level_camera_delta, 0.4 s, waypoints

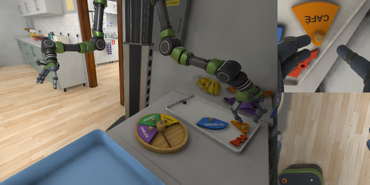R -560 322 743, -23 89 -39, -90 -5 44, 126, tips 0 -75 146, 12 74 147, -12 74 147. L 501 347 469, 19 95 -23, 88 -27 -38, 38, tips 0 28 145, 12 -27 146, -12 -27 146. Base. Camera 417, 1 44 90, 100 -3 0

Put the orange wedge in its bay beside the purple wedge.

R500500500500500500500 L504530496526500522486t500492500i500509500m500508500 B500500500
